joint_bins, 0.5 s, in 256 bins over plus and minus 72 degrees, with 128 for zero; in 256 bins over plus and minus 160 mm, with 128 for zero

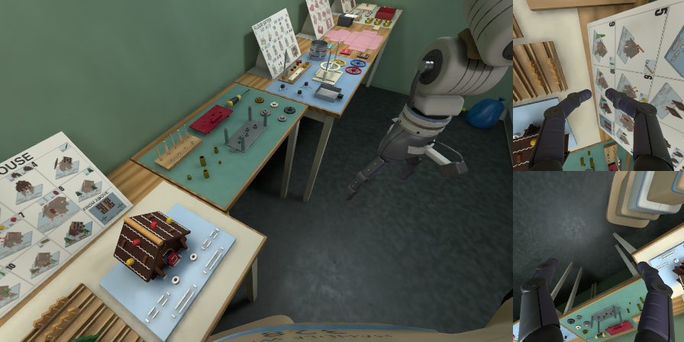R joints 134 53 -121 132 -77 22 68, 295 -330 312, 0 0 -100, -11 99 0, 123, tips 0 -70 146, 0 70 147. L joints 97 70 -110 101 -69 -12 -22, 389 495 180, 22 11 -97, 75 62 24, 20, tips 0 19 146, 0 -18 146. Torso joints 658. Base. Camera 90 -19 672, 63 -17 -76, -26 -97 0

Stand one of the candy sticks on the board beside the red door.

128 128 128 128 128 128 128 248 128 128 128 128 128 128 116 148 131 106 144 140 154 41 128 128 128 128 128 128 128 128 128 128
